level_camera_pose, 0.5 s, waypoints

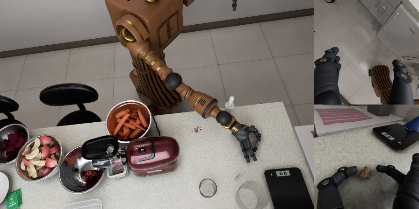R 381 1187 385, 74 46 -49, -47 -17 -87, 41, tips 0 -30 129, 23 102 129, 0 29 131, -23 102 129. L 392 946 1196, 28 90 -33, -69 -5 -72, 126, tips 0 76 145, 23 -74 147, 0 -74 147, -23 -74 147. Camera 1200, -11 87 48, 99 12 0
R595797346574546451453483413041t500500500i500500500m500500500r500500500 L598736549528590467431495428126t500500500i500500500m500500500r500500500

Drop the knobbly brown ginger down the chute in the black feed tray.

R595797346574546451453483413018t500512500m500488500r500500499
